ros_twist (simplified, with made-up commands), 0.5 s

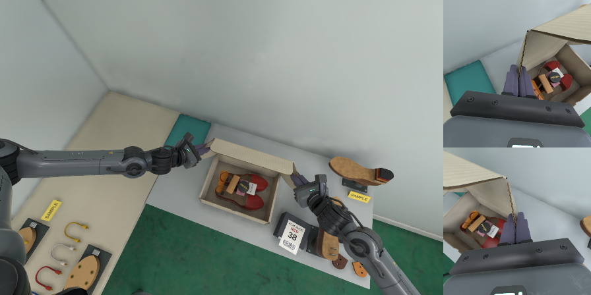R 496 -167 1081, 65 44 -62, 63 -77 11, 7. L 489 187 1080, 67 -41 -62, -59 -80 -10, 7. Base. Head 20 66. Camera 216 20 1790, 38 14 -91, 34 -94 0

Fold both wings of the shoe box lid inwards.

right_twist: {linear: {x: -0.029, y: 0.046, z: -0.008}, angular: {x: 0.19, y: -0.05, z: -1.04}}
right_gripper: {position: 0.000}
left_twist: {linear: {x: -0.026, y: -0.048, z: -0.006}, angular: {x: -0.19, y: -0.06, z: 1.03}}
left_gripper: {position: 0.000}
cmd_vel: {linear: {x: 0.000, y: 0.000}, angular: {z: 0.000}}
head: {pan: 0.00, tilt: 0.00}
